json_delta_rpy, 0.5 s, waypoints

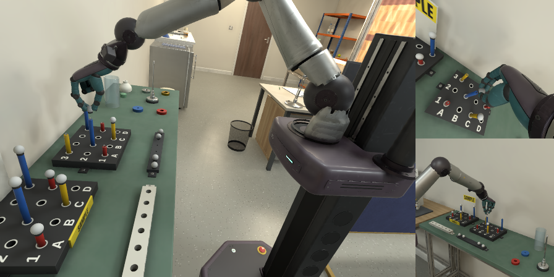R 687 -129 1007, 0 0 -100, 100 -1 0, 8, tips 15 34 124, 24 57 126, 6 57 125, -10 42 56, -22 41 51. Base. Camera 455 516 1283, -17 -87 -47, -98 11 15

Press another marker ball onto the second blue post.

{"arm": {"position": {"x": 1.5, "y": 0.2, "z": -8.6}, "rotation": {"roll": 0.0, "pitch": -0.2, "yaw": 0.0}, "grip": 0.00, "thumb": {"thumb_x": 3.1, "thumb_y": 20.6, "thumb_z": -7.6}, "index": {"index_x": -2.4, "index_y": -11.9, "index_z": -4.8}, "middle": {"middle_x": -0.1, "middle_y": -9.3, "middle_z": -3.7}, "ring": {"ring_x": -0.2, "ring_y": 0.2, "ring_z": -0.2}, "little": {"little_x": 0.5, "little_y": 0.0, "little_z": -0.2}}, "base": {"forward": -0.1, "left": 0.1, "turn_left": 0.0}}
